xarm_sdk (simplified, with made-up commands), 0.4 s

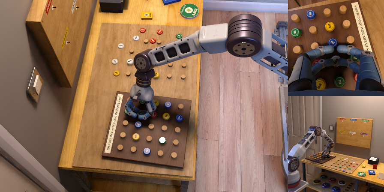R 994 104 49, 12 54 -83, 98 -22 0, 5, tips 18 -11 131, 18 10 130, -18 12 128, -18 -14 128. Base. Camera 821 720 1370, 11 -47 -88, -99 -11 -6
arm.set_servo_cartesian([993.8, 104.5, 48.9, -179.9, -33.5, 77.3])
arm.set_gripper_position(37)
arm.move_thumb(18.4, -11.3, 130.8)
arm.move_index(18.4, 10.2, 130.4)
arm.move_middle(-18.4, 11.9, 127.9)
arm.move_ring(-18.4, -13.6, 128.0)
base.move(0.0, 0.0, 0.0)

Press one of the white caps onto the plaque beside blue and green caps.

arm.set_servo_cartesian([1012.7, 76.0, 68.3, -179.5, -34.0, 72.5])
arm.set_gripper_position(275)
arm.move_thumb(18.4, -30.0, 131.5)
arm.move_index(18.4, 29.9, 130.3)
arm.move_middle(-18.4, 31.5, 131.8)
arm.move_ring(-18.4, -30.9, 131.1)
base.move(0.0, -0.1, 0.0)
